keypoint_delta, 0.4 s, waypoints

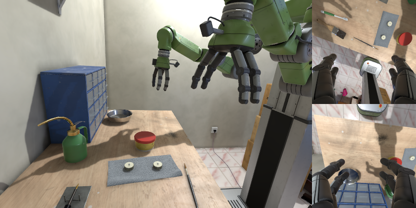R 25 148 819, -9 100 -5, 24 -3 -97, 85, tips 18 -53 147, 18 47 147, -18 47 147, -18 -47 147. L 159 68 372, -5 100 -3, -44 0 90, 126, tips 18 74 147, 18 -74 147, -18 -74 147, -18 74 147. Camera 376, 2 29 96, 100 -5 0

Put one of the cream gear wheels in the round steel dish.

R510495414471495450480495514t500514500i500483500m500483500r500517500 L522483451477499485511499505
